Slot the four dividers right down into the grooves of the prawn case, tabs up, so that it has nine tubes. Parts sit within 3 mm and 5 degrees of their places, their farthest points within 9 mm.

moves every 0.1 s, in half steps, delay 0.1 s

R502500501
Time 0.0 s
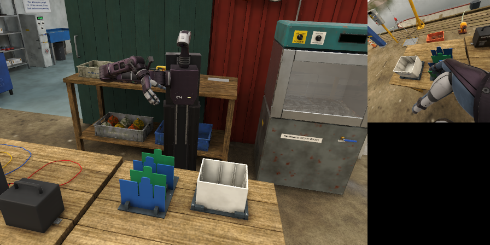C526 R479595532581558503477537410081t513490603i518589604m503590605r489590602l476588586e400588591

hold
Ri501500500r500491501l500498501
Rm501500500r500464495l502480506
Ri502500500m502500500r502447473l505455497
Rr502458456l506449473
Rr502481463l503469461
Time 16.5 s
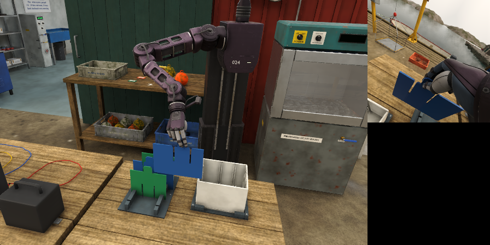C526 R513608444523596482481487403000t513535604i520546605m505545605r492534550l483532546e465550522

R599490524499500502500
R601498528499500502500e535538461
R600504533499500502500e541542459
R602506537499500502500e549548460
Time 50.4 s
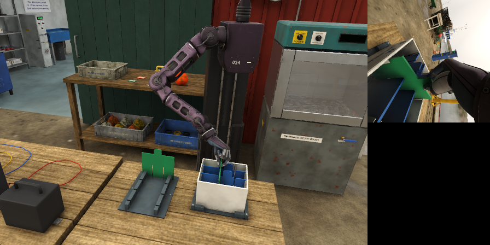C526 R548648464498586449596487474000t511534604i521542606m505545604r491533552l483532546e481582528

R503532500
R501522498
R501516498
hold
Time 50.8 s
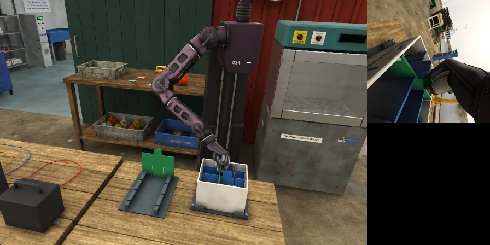C526 R548652464498586449596487475000t511534604i521542606m505544604r491533552l483532546e483585529

hold
Rt506532482i494483492m499487492
R501504498t502512496i498494498m500495498
R501502498t500499500i500501500m500501500
R501498498t500497500i500504500m500503500
R500482500t500496499i501507501m500505500
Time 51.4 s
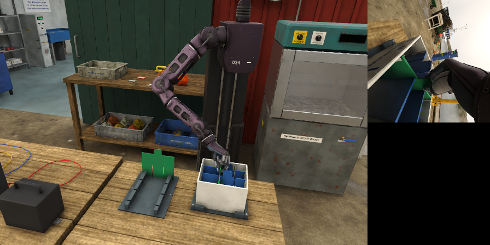C526 R549652464497586449596488474001t510531605i521543606m505546604r491533552l483532546e482584529

R499462502500504500500t501491499i501515499m500512500r500500502l500500501
R495444509500514500500t502492500i500516498m500508501
R492438519500526500500t502495500i499509498l500500501
R484448529499540502500i499502500r500500502l500500501
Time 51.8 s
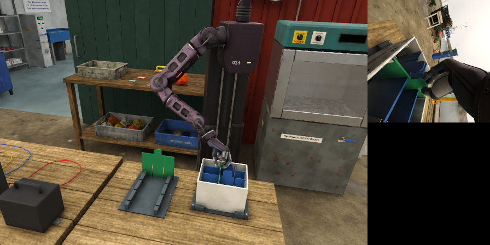C526 R547644465494586449594488468020t512523604i521556605m505555605r491533554l482532547e479583533

R474466535500550503500
R463480539500556503500l500500501
R453488542500558503500t500501501e515524582
R436492546500558503500
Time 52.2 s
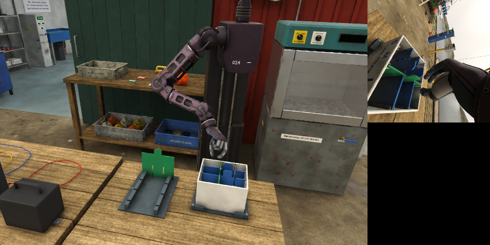C526 R541637473477586455578489438021t513522604i520556606m505556605r492533555l482532548e482589549

R424494549502556501500l501501501
R417498548502550501500
R411500546500544503500
R409502542500540503500
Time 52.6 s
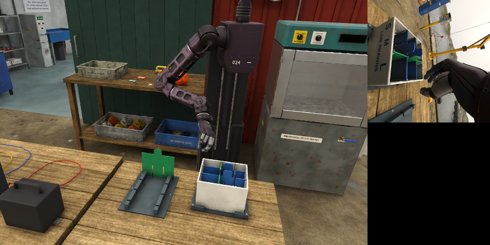C526 R524636483462587467550490414020t513523605i520556606m505556605r492533555l482532549e481587565

R406502539500538503500l500500501
R407504535502538501500
R404504532502538501500
R402508525502538501500
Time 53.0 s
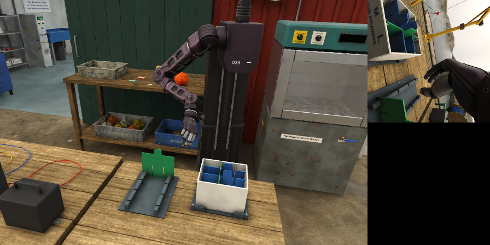C526 R504636491454586479526491404020t513523605i520556606m505556605r492533555l482533550e478581575

R403510521500538503500e491480524
R409516513502538501500e497490513
R421522508502534501500e503502505
R446530502502526501500e510510500
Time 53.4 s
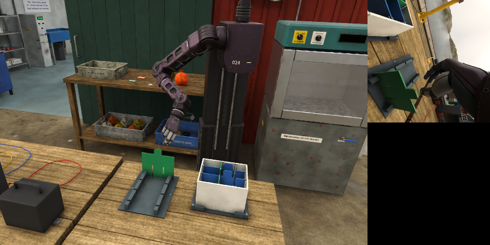C526 R485639496450586493500491400020t513523605i520556606m505556605r492533555l482533550e477579578

R469530500502516501500e511514496
R488522498
R498512499
R501504498499500502500
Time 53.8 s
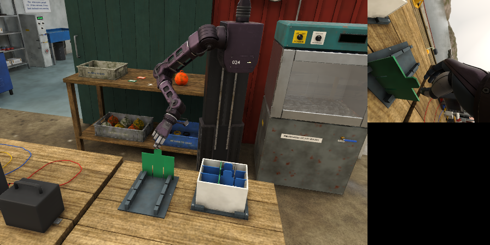C526 R478644496450586498490492401020t513523605i520556606m505556605r492533555l482533550e479581578

hold
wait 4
R504498498
hold
hold
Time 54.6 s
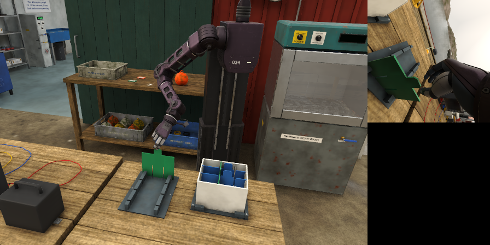C526 R478644496449586498490491401020t513523605i520556606m505556605r492533555l482533550e479581578

hold
R501516498t500507500i500494500m500496501
R501532498
R501538498t500507500i500494500m500495500
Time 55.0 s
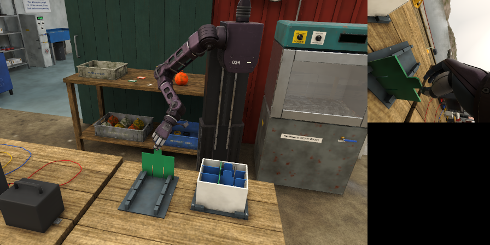C526 R478647496449586498490491401012t513528605i520552606m505553606r492533555l482533550e481583578

R501534498t500507499i500494499m500494499
R501524498t500507499i500494499m500494499
R503516500i500494500m500495500
Rt500500499i499500500m500495500
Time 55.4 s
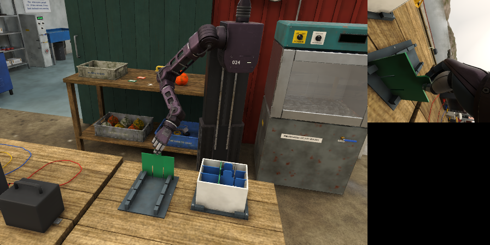C526 R478653496449586498490491401001t512533605i521547606m505547605r492533555l482533550e483585577

R503504500t502516494i498493497m500494497r500501499l500500499
Rt505531483i496486492m499488492r500500498l500500498
R501502498t508540473i496480489m498483488r500500497l501500498
Rm498482488l501500498
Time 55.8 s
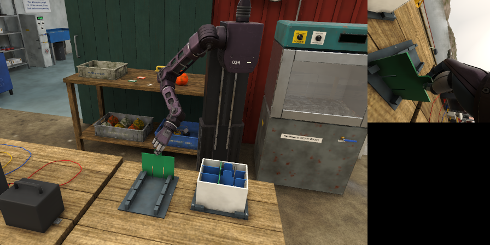C526 R478653496449586498490491401000t512536604i517546605m506546605r492533554l482533549e484586577

Rt508537475i498479489r500500498l501500498
Rm498481488r500500498l501500498
Rl501499498
hold
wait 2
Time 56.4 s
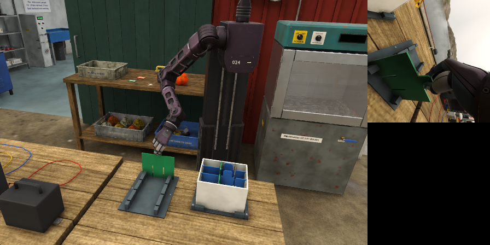C526 R478653496449586497490491401000t512536604i520546605m505546605r492533551l483532546e484586577

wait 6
R503486500
R503466500
R504438498500496500500e463464501
R508418496501492498500
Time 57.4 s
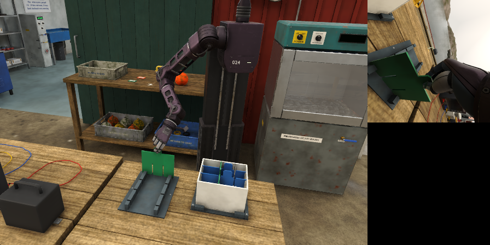C526 R478647496449586497491491401000t512536604i520546605m505546605r492533551l483532546e481582578

R517400496500486500500
R525396492502478501500
R536400481502470501500
R545410470500466500500e446432461
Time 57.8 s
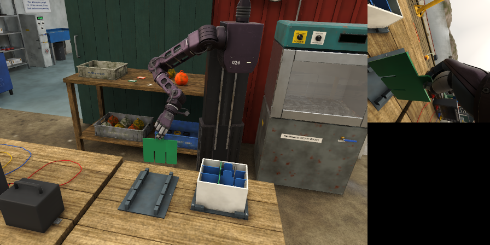C526 R483627494450586490505492400000t512536604i520546605m505546605r492533551l483532546e470569576

R550426458500466500500e456446446
R549444450500470500500e467462437
R541462453500476500500e479478444
R532476464500482500500
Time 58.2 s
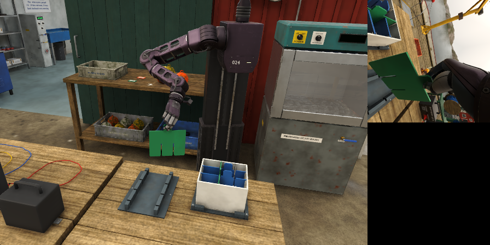C526 R492614485453586480526492404000t512536604i520546605m505546605r492533551l483532546e463561565

R519488480
R512494489500496500500
R505498497
hold
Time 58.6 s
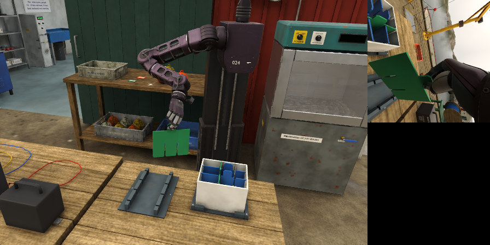C526 R494613482454586478531492405000t512536604i520546605m505546605r492533551l483532546e462561561

hold
hold
R513494487500494500500
R526488472500488500500
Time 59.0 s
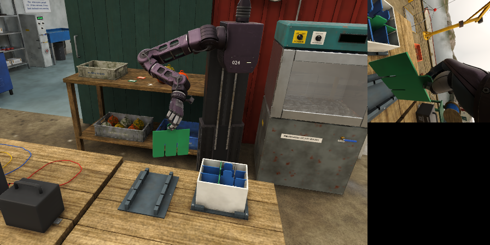C526 R495612481455586477532492406000t512536604i520546605m505546605r492533551l483532546e462560560

R541482456500480500500
R553480445500476500500
R564480438498470499500
R574482434498464499500
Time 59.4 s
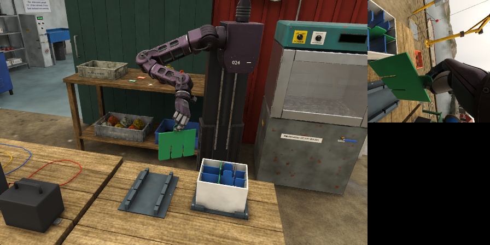C526 R504609471459586470547492412000t512536604i520546605m505546605r492533551l483532546e462562549

R582486441498460499500
R589490449500458497500
R595496459500456497500
R599500470498454496500
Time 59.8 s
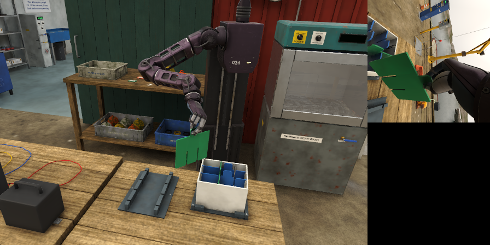C526 R521607460469586460569491429000t512536604i520546605m505546605r492533551l483532546e468569537

R603502481498452496500
R604504492500450497500
R603504504500450497500
R601506513500450497500
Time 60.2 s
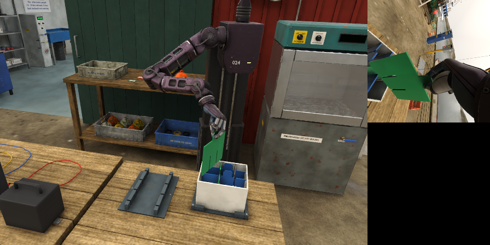C526 R542608457486586451589490456000t512536604i520546605m505546605r492533551l483532546e474575527

R600506520500450497500
R595510523500452497500
R569522520500466497500
R541534513501480498500
